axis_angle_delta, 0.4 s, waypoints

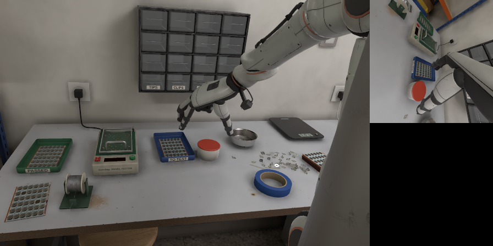R 617 52 132, 33 -16 -93, 43 90 0, 136, tips 21 -16 175, 33 148 177, 9 149 178, -14 57 94, -30 56 85. Camera -172 303 515, 89 -20 -41, -19 -98 7

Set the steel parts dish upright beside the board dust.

position: 6.6 -13.4 -1.7; rotation: -0.10 -0.13 -0.99 8.0; thumb: 0.0 0.1 0.0; index: 0.0 0.1 0.0; middle: 0.0 0.0 0.0; ring: 0.0 0.0 0.0; little: 0.0 0.0 0.0
